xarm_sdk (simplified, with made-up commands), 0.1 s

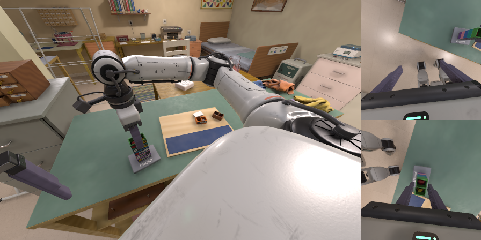R 426 -161 140, 0 0 -100, 96 -27 0, 48. L 350 106 225, 0 0 -100, 0 -100 0, 128. Base. Head -48 43. Camera 125 -62 496, 48 -54 -68, -75 -66 0
right.set_servo_cartesian([425.6, -160.8, 140.0, -180.0, 0.0, 74.4])
right.set_gripper_position(317)
left.set_servo_cartesian([349.9, 106.0, 225.0, 180.0, 0.0, 0.0])
left.set_gripper_position(850)
base.move(0.0, 0.0, 0.0)
head.move(-48.3, 43.2)

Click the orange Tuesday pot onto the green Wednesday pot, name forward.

right.set_servo_cartesian([424.8, -161.5, 155.0, -180.0, 0.0, 74.3])
right.set_gripper_position(277)
left.set_servo_cartesian([350.1, 106.1, 224.7, 180.0, 0.0, 0.0])
base.move(-0.1, 0.0, 0.0)
